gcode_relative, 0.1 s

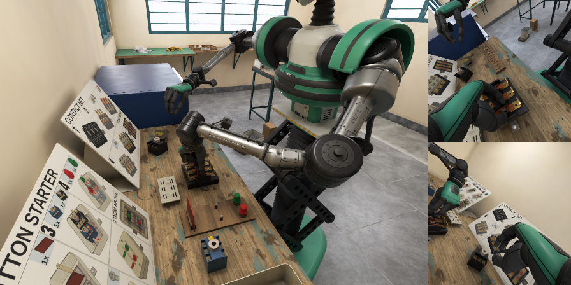R 471 -237 151, 44 32 -84, 68 49 54, 15, tips 15 32 124, 24 62 126, 6 61 125, -10 40 66, -21 40 59. L 438 54 52, -15 14 -98, 5 99 14, 16, tips 15 -31 124, 24 -62 125, 5 -63 124, -10 -43 56, -22 -42 51. Base. Camera 607 627 504, -30 -81 -50, -94 33 2

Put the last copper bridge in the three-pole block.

T2 G91 G1 X1.4 Y0.3 Z3.8 A-0.2 B-0.6 C1.3 S34.2
T2 M100 (thumb) 0.4 6.0 -0.4
T2 M100 (index) 0.0 -5.5 0.0
T2 M100 (middle) 0.1 -6.1 0.5
T2 M100 (ring) 0.5 1.5 1.6
T2 M100 (little) -0.4 0.6 1.9
